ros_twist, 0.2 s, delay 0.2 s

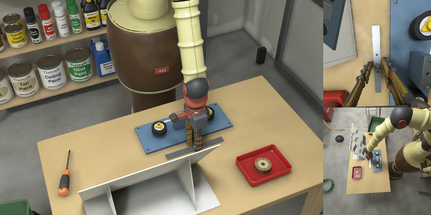R 581 16 28, 1 0 -100, -100 -9 -1, 32. Base. Camera 1492 -328 1166, -70 17 -70, 28 96 -4

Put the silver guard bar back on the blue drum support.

twist: {linear: {x: -0.001, y: 0.001, z: -0.005}, angular: {x: 0.00, y: 0.00, z: 0.00}}
gripper: {position: 0.015}
cmd_vel: {linear: {x: 0.000, y: 0.000}, angular: {z: 0.00}}
